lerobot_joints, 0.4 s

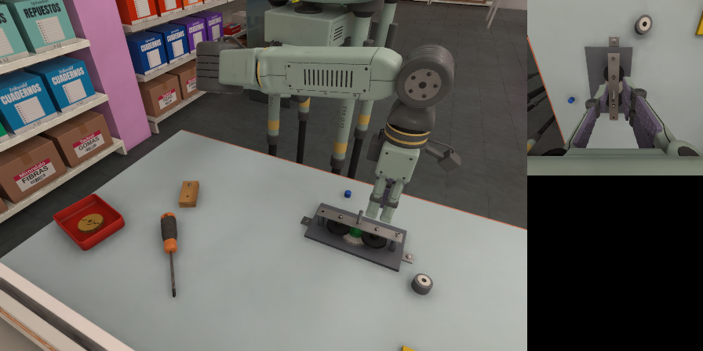R joints 1 112 -80 96 -67 97 0, 540 384 116, 0 0 -100, 99 14 0, 24. Torso joints 597. Base. Camera 1002 440 520, -64 -45 -63, -57 82 0
{"j1.pos": 1.3, "j2.pos": 111.8, "j3.pos": -80.0, "j4.pos": 96.2, "j5.pos": -67.2, "j6.pos": 96.9, "j7.pos": 0.3, "grip.pos": 20, "t1.pos": 597.3, "forward.pos": 0.0, "left.pos": 0.0, "turn_left.pos": 0.0}

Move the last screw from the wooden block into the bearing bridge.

{"j1.pos": 18.1, "j2.pos": 110.4, "j3.pos": -74.3, "j4.pos": 107.6, "j5.pos": -65.5, "j6.pos": 98.0, "j7.pos": -3.9, "grip.pos": 20, "t1.pos": 597.3, "forward.pos": 0.0, "left.pos": 0.0, "turn_left.pos": 0.0}
